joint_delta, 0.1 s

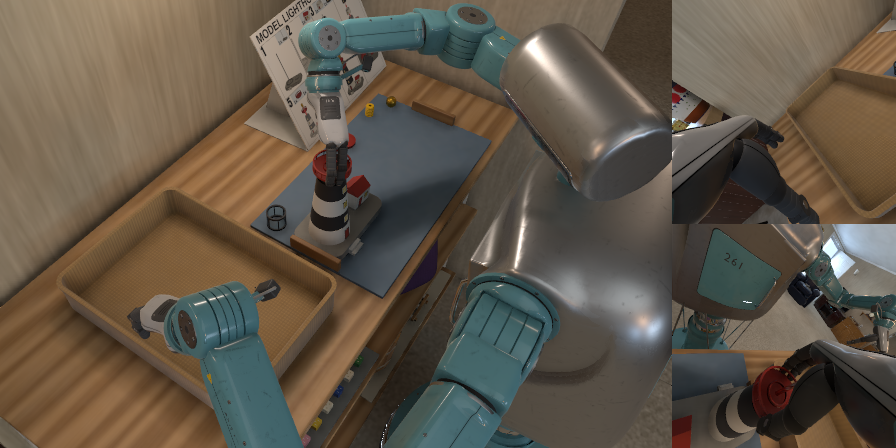R joints 106 18 -86 74 129 -85 -74, 479 -23 220, 1 1 -100, -64 77 1, 67, tips 15 5 124, 22 86 125, 4 87 125. L joints 11 82 24 121 78 -83 28, 443 422 247, 0 0 -100, -100 0 0, 96, tips 15 12 123, 21 -106 124, 4 -106 125. Torso joints 251. Base. Camera 85 647 975, 32 -56 -77, -84 -53 4

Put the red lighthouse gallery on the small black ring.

R488502498505491509496485t501515500i500490500m500496499 B500500500
